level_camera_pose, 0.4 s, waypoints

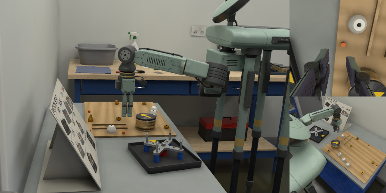R -58 447 1445, 1 100 0, -26 1 96, 27. Base. Camera 1415, 1 25 97, 100 -5 0
R486612611501600500474501596027 B500500500

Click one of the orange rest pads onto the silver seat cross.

R484612614500600500474500597027
